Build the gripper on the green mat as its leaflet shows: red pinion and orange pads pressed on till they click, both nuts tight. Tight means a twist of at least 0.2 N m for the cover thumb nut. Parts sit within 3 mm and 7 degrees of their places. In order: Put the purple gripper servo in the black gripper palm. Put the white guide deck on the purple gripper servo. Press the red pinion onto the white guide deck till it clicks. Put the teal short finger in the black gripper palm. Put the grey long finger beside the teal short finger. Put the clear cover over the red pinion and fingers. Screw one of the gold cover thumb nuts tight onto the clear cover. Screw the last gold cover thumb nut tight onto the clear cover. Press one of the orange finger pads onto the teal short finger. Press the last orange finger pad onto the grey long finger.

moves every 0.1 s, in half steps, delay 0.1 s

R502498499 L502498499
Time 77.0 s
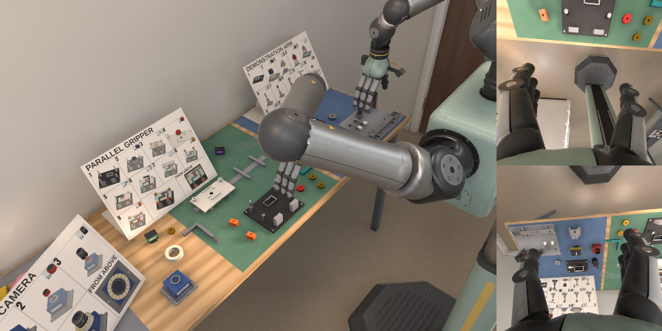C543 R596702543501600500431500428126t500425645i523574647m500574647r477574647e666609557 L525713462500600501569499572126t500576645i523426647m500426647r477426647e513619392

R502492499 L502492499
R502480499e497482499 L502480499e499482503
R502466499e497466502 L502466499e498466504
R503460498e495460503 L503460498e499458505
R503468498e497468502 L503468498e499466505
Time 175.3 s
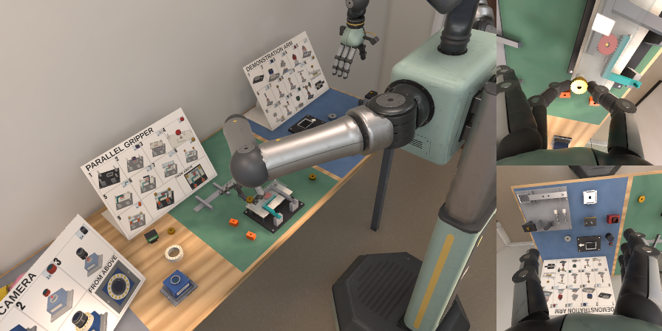C543 R584693583501600500431500428126t500425645i523574647m500574647r477574647e655601597 L483758485500600500581500442020t500520644i523403634m500482646r477401632e494660418

L504496500500618500500t500481492i500504503m500531485r500506505e497488507
L504496500499618498500i500503502m500530485r500507505
L502496499499618498500
L502496499500616500500m500529486r500504503
L502496499500616500500t500482493i500498499r500504503
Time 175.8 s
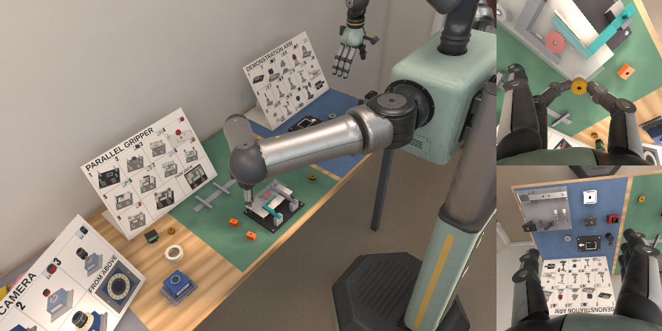C543 R584693583501600500431500428126t500425645i523574647m500574647r477574647e655601596 L483758485500600500483500401019t500519644i523413641m500482646r477410639e494659418

L502496499500618500500e498490508
L502498499500618500500m500528487r500501500
L502498499500618500500t500483493
L502496499500616500500m500527488e496490509
L502498499500618500500m500526488
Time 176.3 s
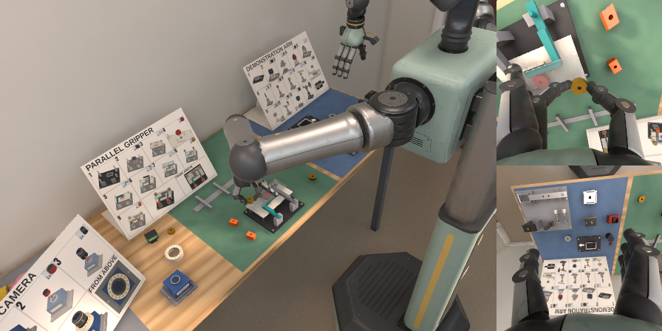C543 R584694583501600500431500428126t500425645i523574647m500574647r477574647e654601597 L483759485500600500402500483019t500519644i523411640m500483646r477416643e494656419

L502496499500620500500t500484494
L503498498500618500500
L504498500500618500500m500525489e498488508
L503498501500618500500t500484494
L502498499500618500500t500485494m500524490
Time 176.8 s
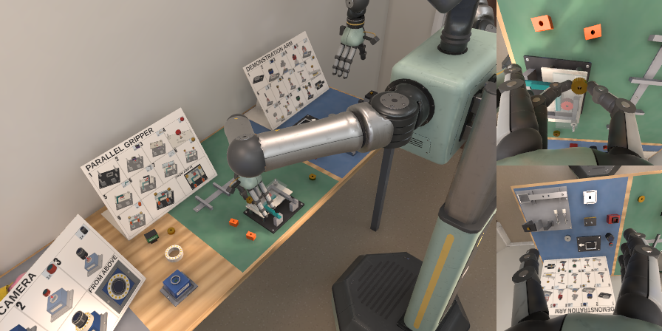C543 R584693583501600500431500428126t500425645i523574647m500574647r477574647e655601597 L483759485500600500442500581019t500520644i523411640m500483646r477416643e493653420

L502498499500618500500m500523490
L503498498500618500500e498486508
L503498498500618500500t500486495m500522491
L503498498500618500500m500521491
L503498498500618500500t500489496m500516494r500496498
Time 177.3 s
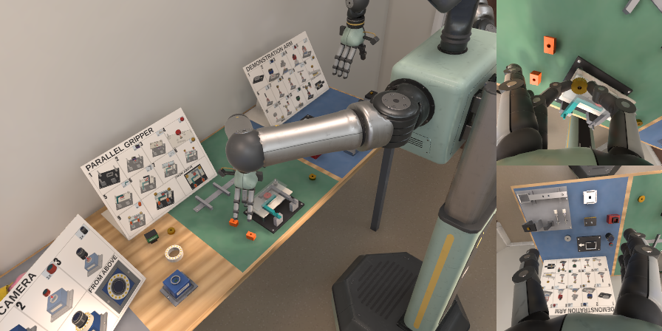C543 R584694583501600500431500428126t500425645i523574647m500574647r477574647e654601597 L483759485500600500548500588020t500520644i523411640m500483646r477416643e493651421

L503498498499618498500t500496499m500506498r500499499e497486511
L503498498499610498500t500501500m500499500r500501500
L502498499500570500500r500501501
Lt500501500
Lt500501500m500500499
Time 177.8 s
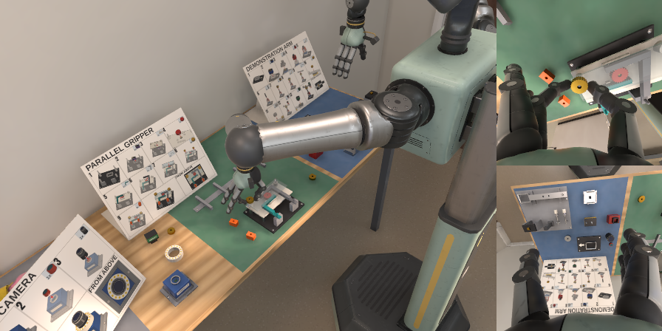C543 R584693583501600500431500428126t500425645i523574647m500574647r477574647e655601597 L483759485500600500595500531023t500522644i523411640m500481646r477416643e493649422

L503498501500500500500t500503500i500498498m500497500r500498499
Lt500504500m500496500r500497498
L503496501500492500500
L503494501500450500500t500501500i500499499m500499500
L503494501500406500500i500495497m500499500r500493496
L502496499500386500500i500492494r500491494e500506500
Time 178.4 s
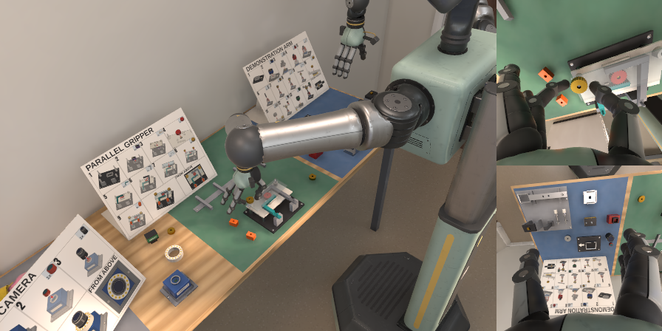C543 R584693583501600500431500428126t500425645i523574647m500574647r477574647e655601597 L483758485500600500584500554030t500525645i523409638m500477646r477415643e493650421

L502496499499382503500i500491493r500487491
L502498499499380503500t500501500r500492494
L502500499500382500500r500495496
L503498501500384500500r500496497
L503496501500384500500i500496496e498504501
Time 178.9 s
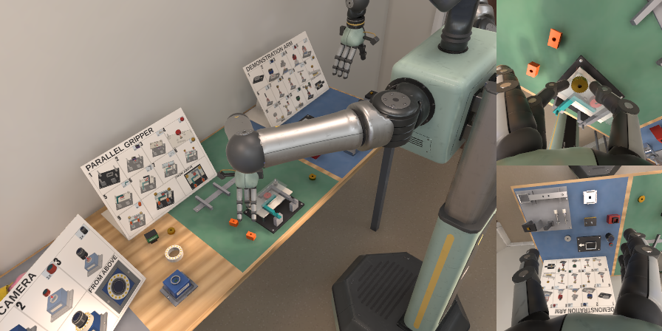C543 R584694583501600500431500428126t500425645i523574647m500574647r477574647e654600597 L483758485500600500488500599031t500526645i523401633m500477646r477404635e493653420

L502498499499382503500r500496496
L502498499498382501500r500496496
L503498501500384500500i500498498
L503498501500384500500e500506500
L502498499498384501500
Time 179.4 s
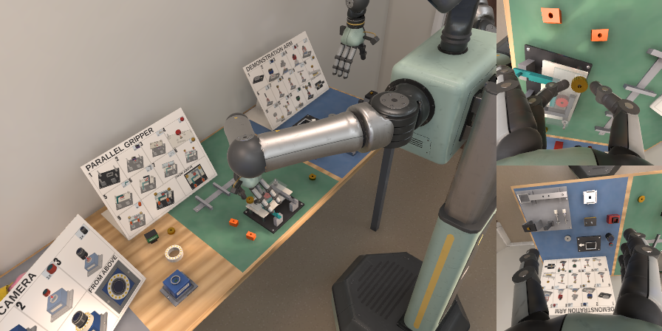C543 R584693583501600500431500428126t500425645i523574647m500574647r477574647e655601597 L483758485500600500409500542032t500526645i523402633m500477646r477399630e494655419

L502498499498382501500i500498498
L503498501501384502500
L502498499500384500500e499504503
L502498499500382500500
L503498501498382501500
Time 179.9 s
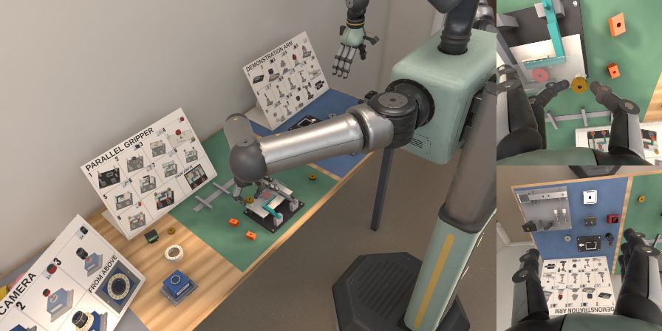C543 R584693583501600500431500428126t500425645i523574647m500574647r477574647e654601597 L483758485500600501430501429032t500526645i523404635m500477646r477398629e494657419

L503498498498382501500
L502498499501384502500e499506503
L502498499500384500500
L503496501500384500500
L504498500498384501500
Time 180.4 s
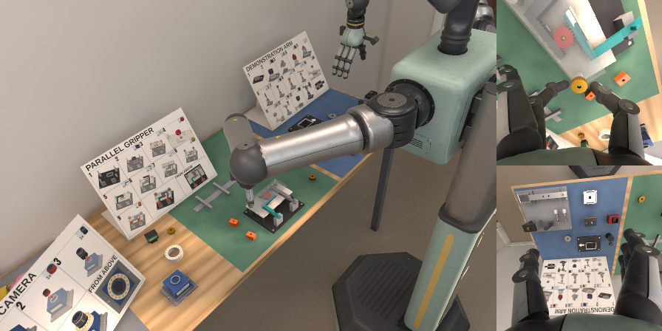C543 R584693583501600500431500428126t500425645i523574647m500574647r477574647e655601597 L483758485500600500534500406032t500526645i523404635m500477646r477398629e494659418

L503500501498382501500t500499500i500493494m500501500e499504505
L503502501500382500500t500496500m500504500
L503500501501392502500
L503500498498432501500t500496500m500504500
L502500499500486500500t500496500m500503500
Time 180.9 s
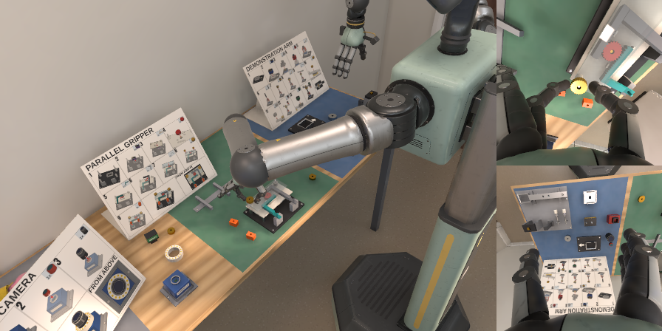C543 R584693583501600500431500428126t500425645i523574647m500574647r477574647e655601597 L483758485500600500598500483026t500523645i523400632m500479646r477398629e494661418

L503498501500546500500t500494498i500499499m500510497r500501501
L502498499500594500500t500485494i500501501m500525489r500504504e499494505
L503498501502616499500t500480491i500505504m500532483r500506505
L504498500502620499500i500507505m500530485r500506505
L503496498500618500500t500480492i500507505r500506505e498490504
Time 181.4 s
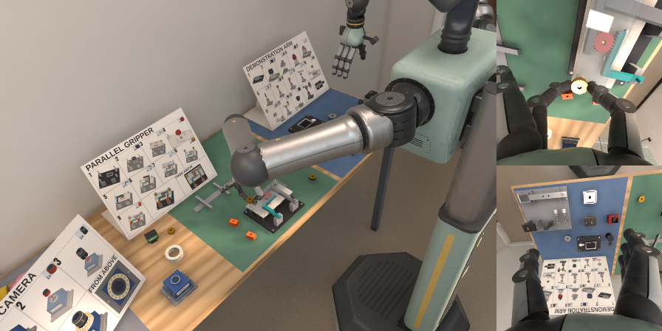C543 R584694583501600500431500428126t500425645i523574647m500574647r477574647e654600597 L483759485500600500567500426019t500520644i523403634m500483645r477402633e494660418

L503496498500618500500i500507505r500507505
L503496501500618500500i500507504
L503498501500616500500t500481492i500507504m500529486r500506504e496488509
L502498499500618500500i500506503r500507504
L502496499500618500500t500482493i500507503m500528487r500507504
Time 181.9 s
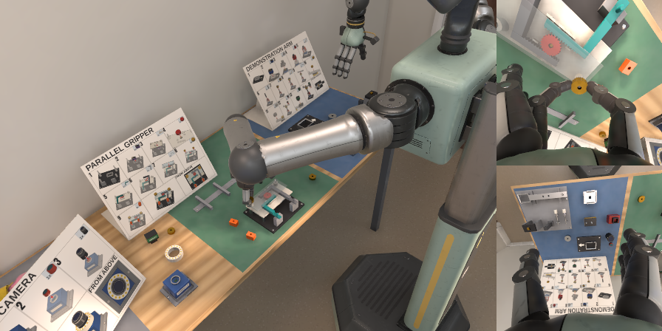C543 R584694583501600500431500428126t500425645i523574647m500574647r477574647e655601596 L483759485500600500462500408019t500519644i523414641m500483645r477411639e494657419

L502498499500618500500i500506503
L502498499499618498500i500506503m500527487r500505502e497490511
L503498501499618498500
L503498501502618499500t500483493m500527488r500504502
L503496501502618499500
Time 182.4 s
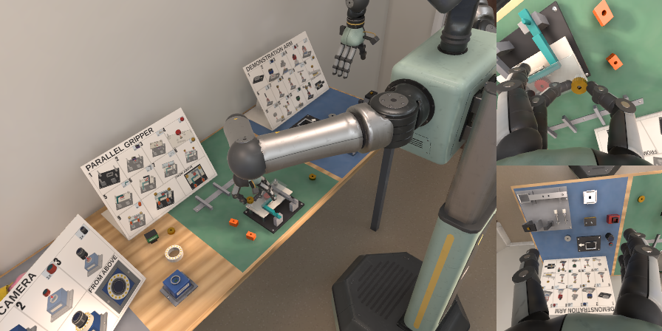C543 R584693583501600500431500428126t500425645i523574647m500574647r477574647e654601597 L483759485500600500400500495019t500519644i523422645m500483645r477419644e494656419

L502498499500616500500m500526488r500503501e498490508
L502498499500618500500
L503498501500618500500t500484494m500525489
L503498501502618499500t500485494m500524489e498486508
L502498499502618499500
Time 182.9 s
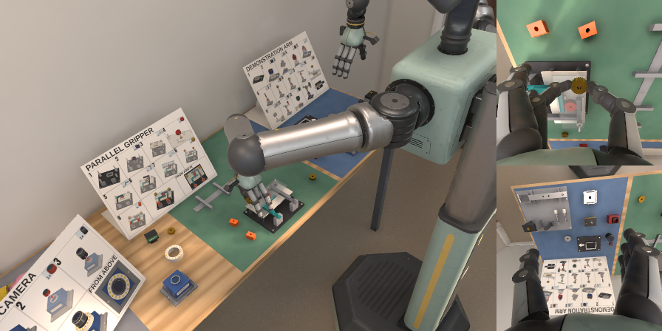C543 R584693583501600500431500428126t500425645i523574647m500574647r477574647e655601597 L483759485500600500442500582019t500519644i523422645m500482646r477423645e493654420

L502498499500618500500
L502498499500616500500m500524490
L503498498502616499500
L503498498502616499500t500489496m500518493e499484510
L502498499500616500500t500496499m500507498
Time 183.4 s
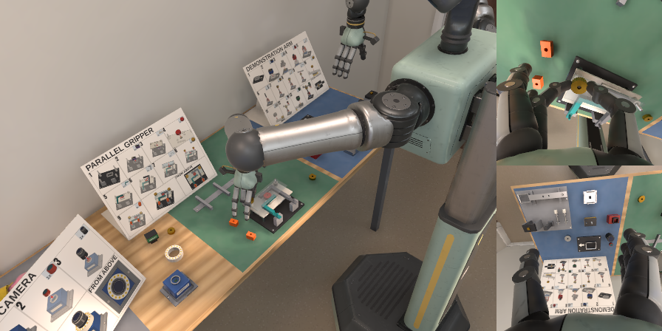C543 R584694583501600500431500428126t500425645i523574647m500574647r477574647e654601597 L483759485500600500558499581019t500519644i523422645m500482646r477423645e493650422

L502498499500610500500t500501500m500500499
L502498499500570500500m500499500
Lt500501500
Lm500499500
L502498499500500500500t500503500i500498499m500497500r500498499
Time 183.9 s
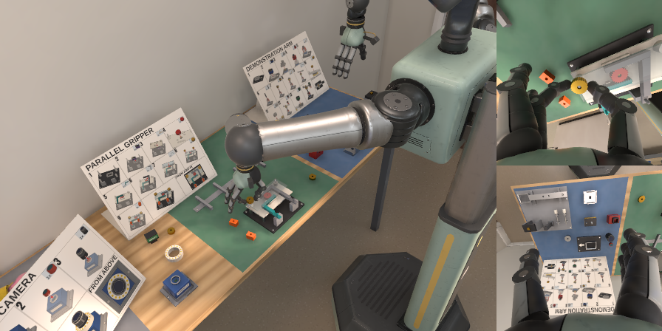C543 R584694583501600500431500428126t500425645i523574647m500574647r477574647e654601597 L483759485500600500595500530024t500521644i523422645m500480646r477423645e493648423

hold
L503498501500492500500
L504496500500450500500
L503494498501406502500
L502496499499386503500i500489494r500490495e500510496
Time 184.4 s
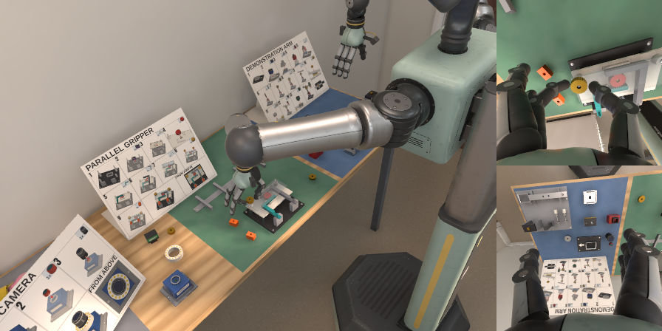C543 R584693583501600500431500428126t500425645i523574647m500574647r477574647e654601597 L483758485500600500578500563029t500524644i523421644m500477646r477421644e493650421

L503496501500382500500t500501500i500486492m500499500r500487493
L503496501500382500500i500486492r500483490
L502498499498382501500i500488491r500488492e499508503
L503498501499382503500i500490492r500490493
L503498501501382502500r500494495
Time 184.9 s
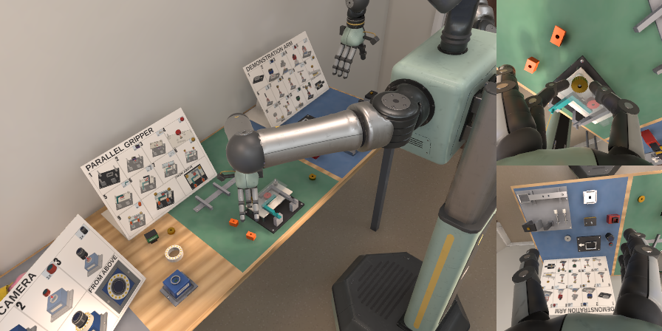C543 R584693583501600500431500428126t500425645i523574647m500574647r477574647e655601597 L483758485500600500488500599031t500525644i523404634m500477646r477403634e493652421

L502498499500382500500r500496496e498508501
L502498499500382500500r500498498
L503498501498382501500i500499499
L503498501498384501500r500499499e499506505
L502498499499384503500
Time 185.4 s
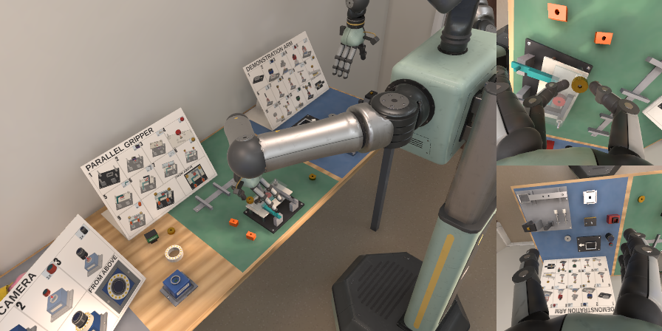C543 R584693583501600500431500428126t500425645i523574647m500574647r477574647e655601597 L484758485500600500405500532031t500525644i523398630m500477646r477398629e493655420

L502498499501384502500
L503500498500382500500
L502498499500382500500e499506503
L502498499500382500500
L503498501498382501500
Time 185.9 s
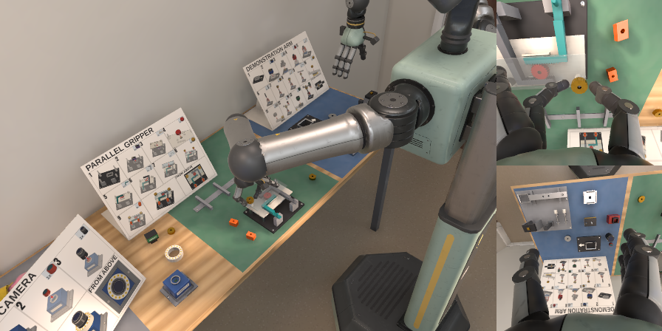C543 R584693583501600500431500428126t500425645i523574647m500574647r477574647e654601597 L483758485500600501438501422031t500525644i523398629m500476646r477398629e494657418

L503498501498382501500
L503498501501382502500e499504503
L502498499501382502500
L502498499500382500500
L503498498500382500500
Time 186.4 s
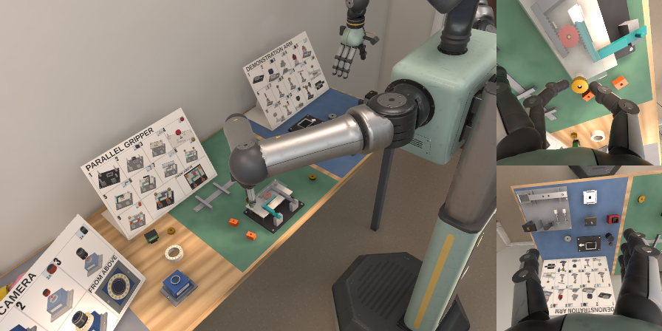C543 R584693583501600500431500428126t500425645i523574647m500574647r477574647e655601597 L483758485500600500545500411031t500525644i523398629m500476646r477398629e494659418

L503498501498384501500t500499500m500501500e499502503
L503500501498384501500t500496500m500504500
L503502501501392502500
L503502498501434502500t500496500m500504500
L502498499500486500500t500501500m500501500
